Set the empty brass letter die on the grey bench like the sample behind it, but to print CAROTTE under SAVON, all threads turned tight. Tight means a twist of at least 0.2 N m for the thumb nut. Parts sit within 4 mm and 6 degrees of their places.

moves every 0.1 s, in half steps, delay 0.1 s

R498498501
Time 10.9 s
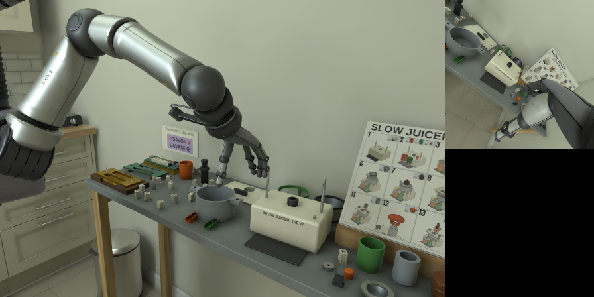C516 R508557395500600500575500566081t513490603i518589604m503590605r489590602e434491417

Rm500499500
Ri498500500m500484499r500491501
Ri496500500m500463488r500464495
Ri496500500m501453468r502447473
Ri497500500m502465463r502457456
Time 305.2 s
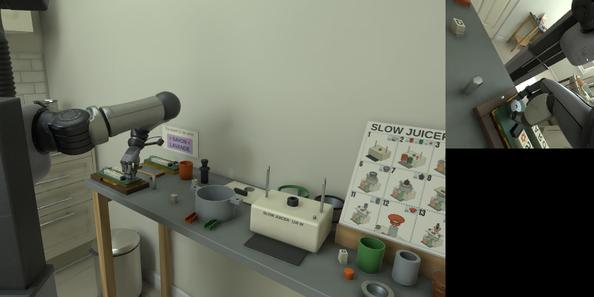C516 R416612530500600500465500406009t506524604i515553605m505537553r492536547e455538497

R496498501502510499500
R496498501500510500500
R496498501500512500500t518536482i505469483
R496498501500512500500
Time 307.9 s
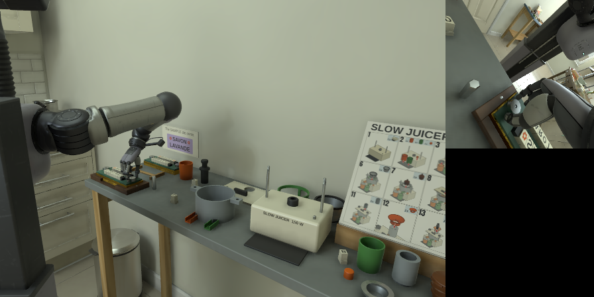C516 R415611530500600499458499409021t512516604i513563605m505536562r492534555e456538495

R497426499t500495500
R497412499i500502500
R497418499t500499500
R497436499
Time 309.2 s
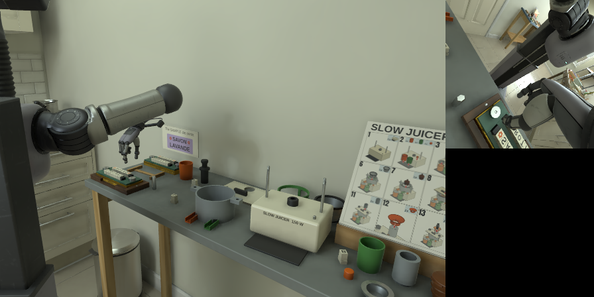C516 R415593530500600499458500409028t513511604i513567605m505536562r492534556e457532492

hold
hold
hold
hold
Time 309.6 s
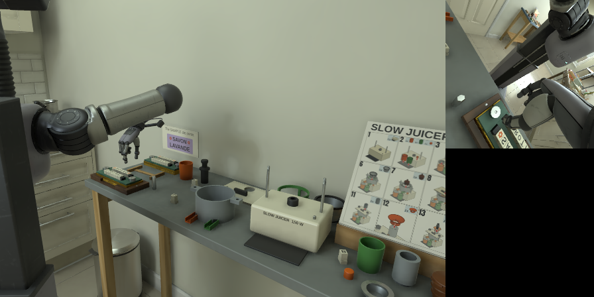C516 R415593530500600499458500409028t513511604i513567605m505536562r492534556e457532492

done
